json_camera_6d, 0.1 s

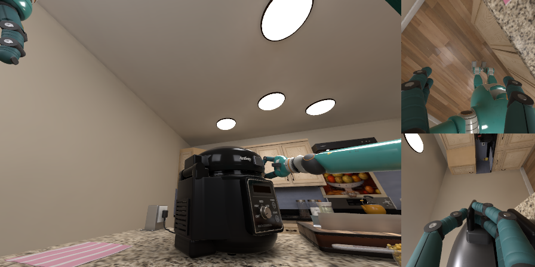R 299 170 667, -40 27 87, -9 94 -34, 3, tips 0 -7 144, 12 15 147, -12 11 144. L -340 -129 163, 0 88 -48, 90 21 38, 126, tips 0 75 145, 12 -74 147, -12 -74 147. Camera 1052, 0 -88 48
{"right": {"position": [0.299, 0.170, 0.667], "rotation": [0.911, 0.213, 0.354, -0.089, 0.938, -0.336], "gripper": 0.003, "thumb": [0.000, -0.007, 0.144], "index": [0.012, 0.015, 0.147], "middle": [-0.012, 0.011, 0.144]}, "left": {"position": [-0.340, -0.129, 0.163], "rotation": [-0.434, 0.429, 0.792, 0.901, 0.206, 0.382], "gripper": 0.126, "thumb": [0.000, 0.075, 0.145], "index": [0.012, -0.074, 0.147], "middle": [-0.012, -0.074, 0.147]}}

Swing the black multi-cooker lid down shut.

{"right": {"position": [0.300, 0.171, 0.666], "rotation": [0.910, 0.214, 0.354, -0.090, 0.937, -0.337], "gripper": 0.000, "thumb": [0.000, 0.008, 0.136], "index": [0.012, 0.003, 0.142], "middle": [-0.012, 0.009, 0.143]}, "left": {"position": [-0.340, -0.129, 0.163], "rotation": [-0.434, 0.429, 0.792, 0.901, 0.206, 0.382], "gripper": 0.126, "thumb": [0.000, 0.075, 0.145], "index": [0.012, -0.074, 0.147], "middle": [-0.012, -0.074, 0.147]}}
